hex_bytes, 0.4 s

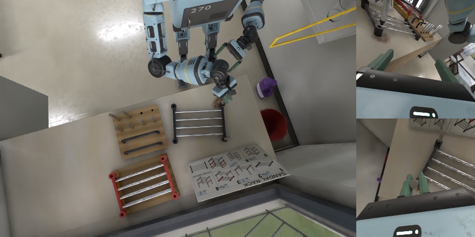R 249 1017 264, 36 84 -41, -75 0 -66, 17. L 243 1078 490, -70 24 -67, -71 -37 60, 110. Base. Camera 1190, -1 99 16, 100 1 0

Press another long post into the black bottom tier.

7997DE8CC800800800FFE800800800800800800000800800800
